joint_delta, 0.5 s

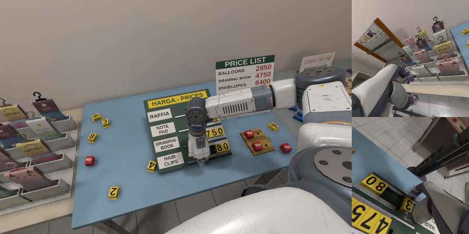R joints 64 63 -96 112 83 -74 -116, 375 -299 62, 33 -9 -94, -91 25 -34, 30, tips 15 24 124, 23 69 125, 7 69 125, -10 43 56, -22 42 51. L joints 64 87 -69 127 54 -67 62, 470 390 264, 0 1 -100, -97 -25 0, 37, tips 15 -20 124, 24 -73 125, 6 -73 125, -10 -41 66, -21 -39 59. Torso joints 809. Base. Head -31 49. Camera 117 -39 696, 56 -33 -76, -51 -86 0

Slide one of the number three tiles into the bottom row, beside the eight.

R487511496490494516483485t501514497i499493498m499494498r499500500l500500500 L500499500500500499500501t500500500i500500500m500500500r500500499l500500499 B500500500 E500500
